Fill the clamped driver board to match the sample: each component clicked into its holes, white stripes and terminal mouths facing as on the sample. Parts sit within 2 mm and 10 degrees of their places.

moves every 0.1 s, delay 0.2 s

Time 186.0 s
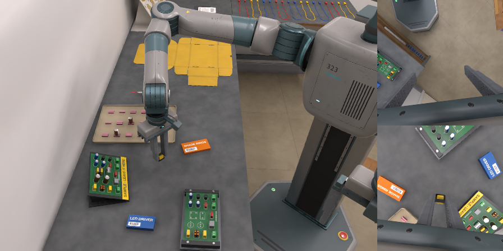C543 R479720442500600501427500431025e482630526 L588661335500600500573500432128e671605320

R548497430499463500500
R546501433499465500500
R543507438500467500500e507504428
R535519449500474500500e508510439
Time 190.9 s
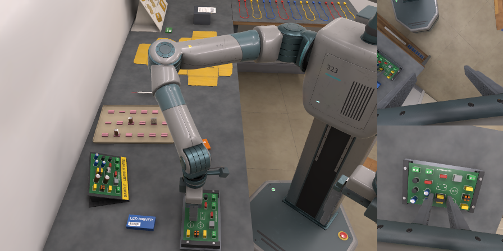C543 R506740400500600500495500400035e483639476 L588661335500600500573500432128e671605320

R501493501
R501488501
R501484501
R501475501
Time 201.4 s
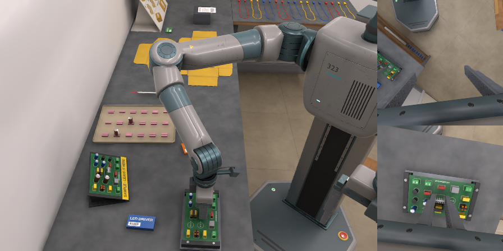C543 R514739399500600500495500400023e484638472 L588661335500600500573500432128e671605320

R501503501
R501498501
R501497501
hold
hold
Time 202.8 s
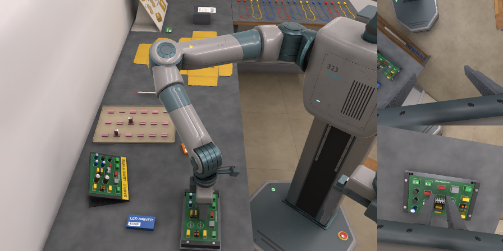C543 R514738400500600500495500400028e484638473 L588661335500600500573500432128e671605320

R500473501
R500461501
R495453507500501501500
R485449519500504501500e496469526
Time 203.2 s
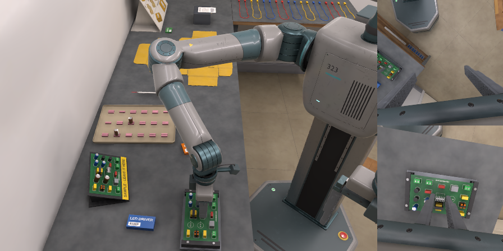C543 R514735400501600500495500400028e484636473 L588661335500600500573500432128e671605320

R471458534500508500500
R459474548500511500500
R451490558500514500500
R447500562501514500500
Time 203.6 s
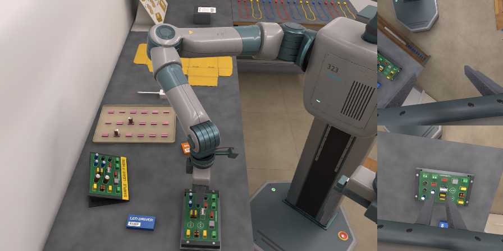C543 R511721402499600500493500400028e483627481 L588661335500600500573500432128e671605320

R446503563501515500500e497507569
R446503562501515500500e501506565
R446503562500515500500e504507562
R446503562500515500500e507508560
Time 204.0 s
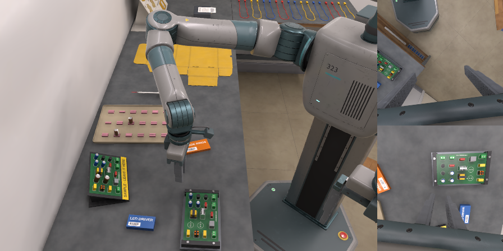C543 R493717423500600500476500403028e480628505 L588661335500600500573500432128e671605320

R447504563500515500500e509509555
R447504563501515501500e511509552
R447503562501515501500e512508547
R446502562501515501500
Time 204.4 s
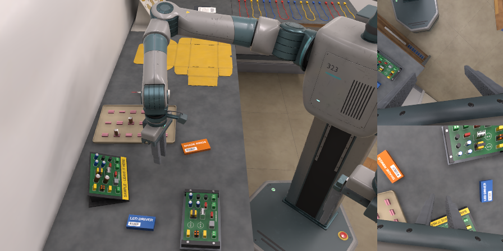C543 R477718441500600500462500408028e482630526 L588661335500600500573500432128e671605320

R446502561500515500500
R446502561500515501500
R447503562500514501500
R447503562501514501500
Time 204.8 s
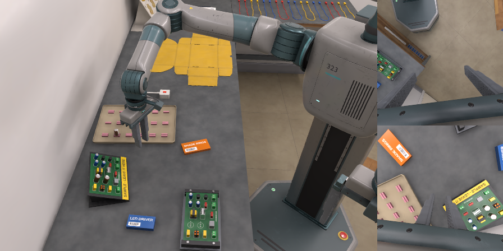C543 R457720464501600500445500417028e487633542 L588661335500600500573500432128e671605320

R449506560501514501500e506504513
R452512556501514501500e502504505
R459522547501512501500e499504498
R469534536501509501500
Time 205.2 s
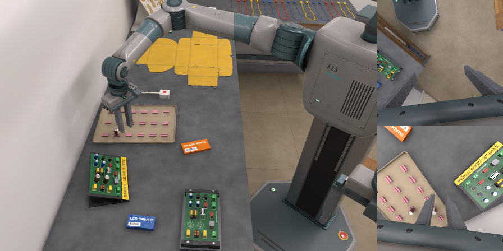C543 R441721481501600499433500425028e490636550 L588661335500600500573500432128e671605320

R481539522
R491537512
R497527504
hold
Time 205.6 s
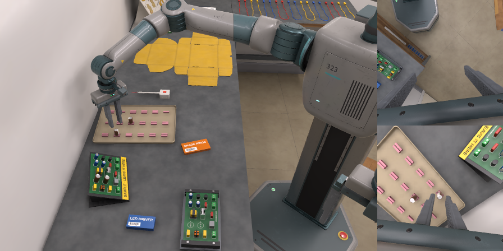C543 R427731497501600500424501435028e490638549 L588661335500600500573500432128e671605320

R501505500
hold
hold
hold
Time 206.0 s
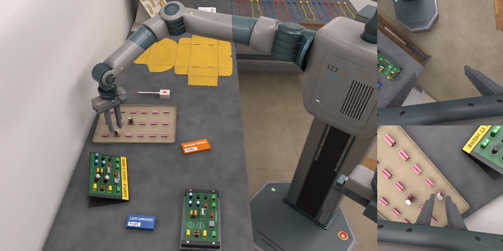C543 R426738498500600500424500435028e489640548 L588661335500600500573500432128e671605320

hold
hold
R502498499
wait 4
R502502500499501500500
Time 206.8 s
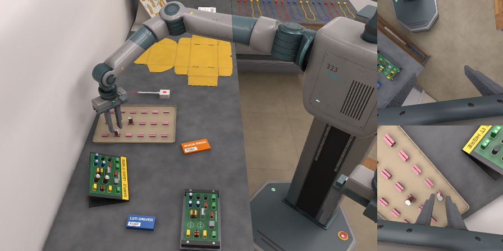C543 R427739498500600500424500435028e489640548 L588661335500600500573500432128e671605320

R502506500
R502509500
R502509500
R501506500
R502502500500500500472
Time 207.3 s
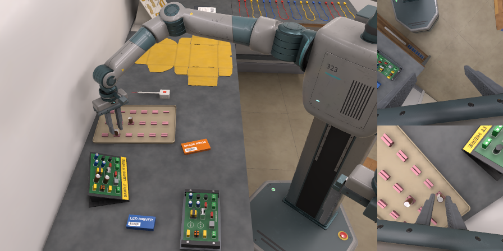C543 R427741498500600500423500436028e489641548 L588661335500600500573500432128e671605320

hold
hold
R501499500
R501497500
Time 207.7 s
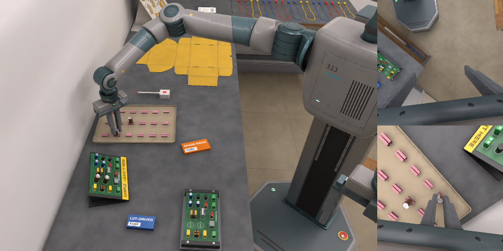C543 R427742498500600500423500436017e489641547 L588661335500600500573500432128e671605320

R501488500
R501476500
R502460499
R505448495500498500500
R516446482500493500500
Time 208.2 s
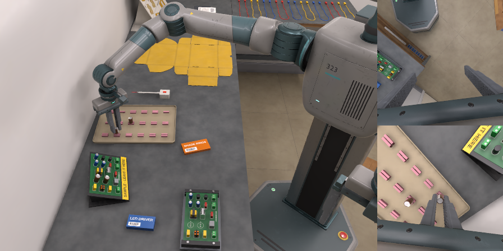C543 R427740498500600500423500436017e489641548 L588661335500600500573500432128e671605320

R528451467500486500500
R541467452501480500500e497487492
R547481442501476500500
R552492437500474499500
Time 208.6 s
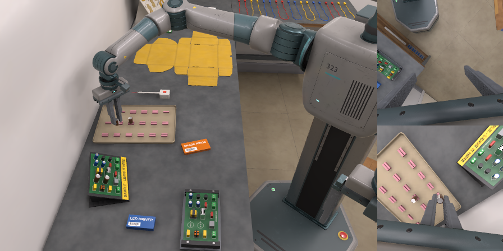C543 R432722492500600499429499429017e491637552 L588661335500600500573500432128e671605320

R553496436500474499500
R554498435499474499500e487492466
R553498435499474499500
R553497435499474499500
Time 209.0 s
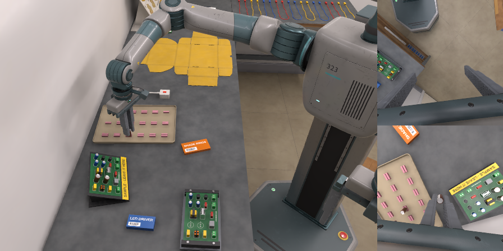C543 R448719471500600500452500412017e488634546 L588661335500600500573500432128e671605320

R553497436500473499500
R553498436500473500500e487492446
R553498436500474500500e489490442
R554497436499474500500
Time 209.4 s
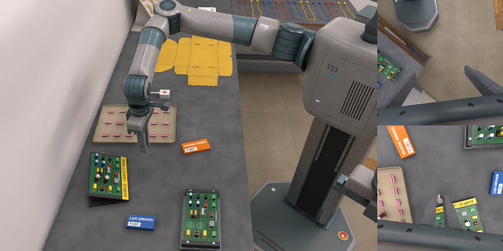C543 R463719452500600500477500403017e484631533 L588661335500600500573500432128e671605320

R554497436499474499500
R553497436499474499500
R553498436500474500500e500496427
R553498436500474500500e504496425
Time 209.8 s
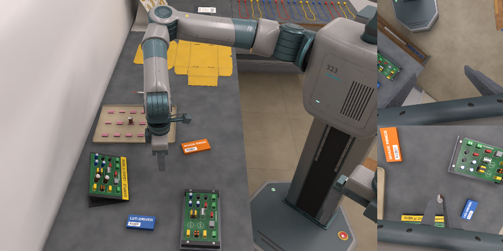C543 R482718429500600500511500401017e481628514 L588661335500600500573500432128e671605320

R553498436499474500500e508497425
R551503439499475499500e511502429
R546509444499477500500
R537520455499481500500
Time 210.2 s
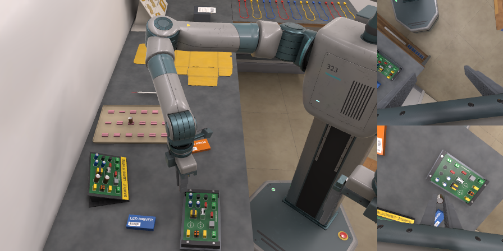C543 R499718407500600501540500408017e481627490 L588661335500600500573500432128e671605320

R527530467499486500500
R517537480499491500500
R509537490499495500500
R504532496
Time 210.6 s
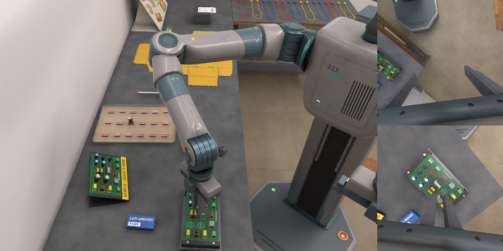C543 R511725392500600501558500418017e485630471 L588661335500600500573500432128e671605320

R502526499
R501516501
R501508501
hold
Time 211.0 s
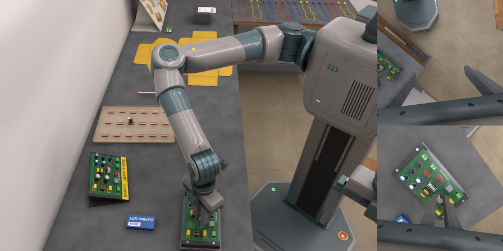C543 R512736390501600500560500420017e486637466 L588661335500600500573500432128e671605320

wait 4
R500499502
hold
R499499502
hold
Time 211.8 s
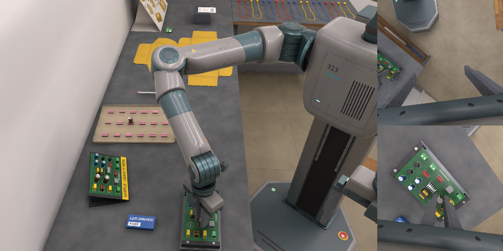C543 R512737390500600500560500420017e486639466 L588661335500600500573500432128e671605320

hold
hold
R501501501
R501502501
R501503501
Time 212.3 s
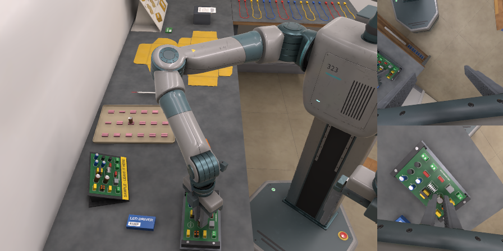C543 R512737391500600500560500420017e486639466 L588661335500600500573500432128e671605320

R500504501
hold
hold
hold
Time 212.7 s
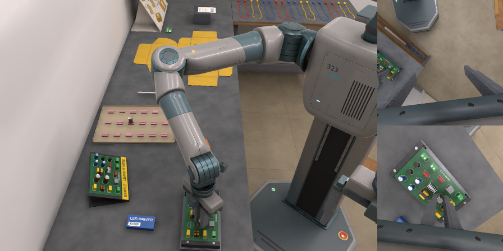C543 R512738391500600500560500420017e486639466 L588661335500600500573500432128e671605320

hold
R501502501
R501505501
R501508501
R501510501
hold
R500508501
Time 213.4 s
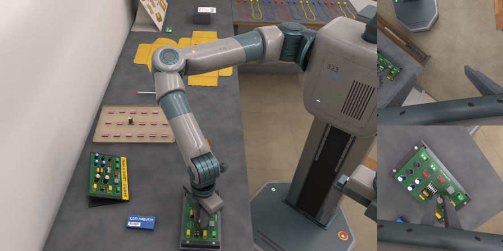C543 R512739391500600500560500420017e486640466 L588661335500600500573500432128e671605320

R500503501
R500499501e500497498
R500498501
R501497501
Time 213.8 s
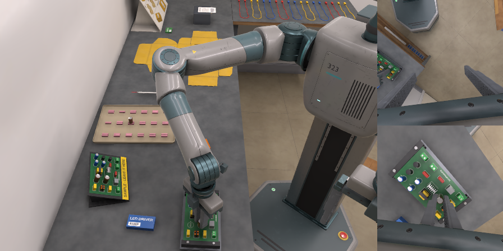C543 R512739391500600500560500420017e487640466 L588661335500600500573500431128e671605320

hold
hold
hold
R501497501500500500510
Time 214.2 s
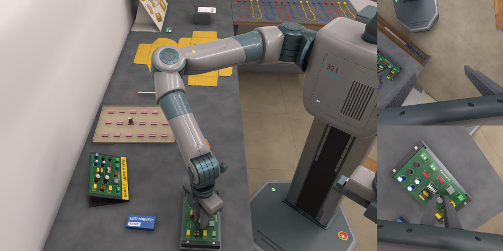C543 R512739391500600500560500420017e487639466 L588661335500600500573500432128e671605320

R501497501500500500506
hold
R500500501
R500495501
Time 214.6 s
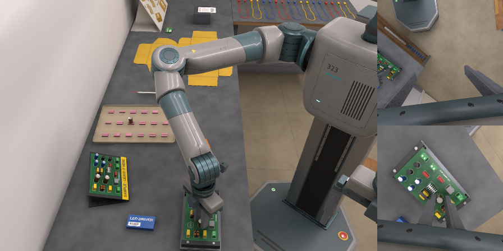C543 R512738391500600500560500420023e487639466 L588661335500600500573500432128e671605320

R500486501
R500472501
R500460501
R496452508500503500506
R489449522500508500500
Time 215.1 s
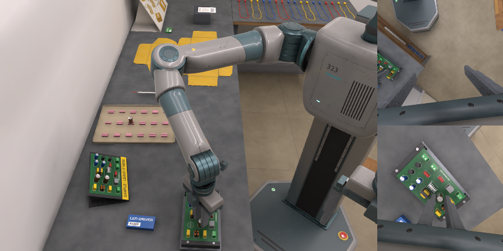C543 R512735391500600500560500420023e486637466 L588661335500600500573500432128e671605320

R478457540500514500500
R469474556500519500500e487483559
R462490567501522500500
R460500571501524500500
